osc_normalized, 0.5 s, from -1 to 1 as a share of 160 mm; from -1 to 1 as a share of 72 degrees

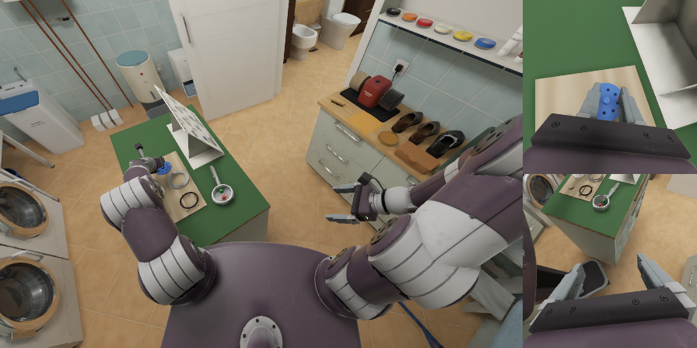R 291 -213 292, 27 63 -73, 94 -34 5, 94. L 583 569 69, 68 21 -70, 30 -95 0, 34. Base. Camera 13 6 863, 55 3 -83, 6 -100 0

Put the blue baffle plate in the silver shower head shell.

[0.001, -0.001, -0.001, 0.000, 0.000, 0.000, -1.00, 0.004, 0.000, -0.185, 0.000, -0.006, 0.014, 0.28, 0.000, 0.000, 0.000]
